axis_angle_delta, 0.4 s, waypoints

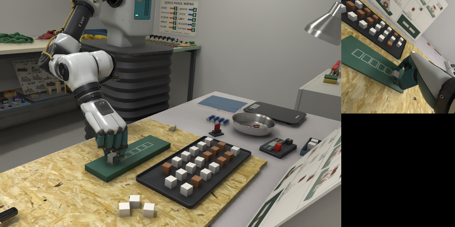R 527 -450 51, 0 0 -100, 99 13 0, 12, tips 16 29 124, 15 66 125, 7 45 63, -10 43 56, -22 42 51. Base. Camera 1059 -803 399, -65 67 -35, 70 71 6

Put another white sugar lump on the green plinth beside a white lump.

position: 1.1 1.4 3.0; rotation: 0.15 0.08 0.98 0.5; gripper: 1.4; thumb: 0.0 -0.2 0.0; index: 0.0 0.1 0.0; middle: 0.0 -0.2 0.7; ring: 0.0 -0.2 0.7; little: 0.0 -0.2 0.5
base: 0.0 0.0 0.0
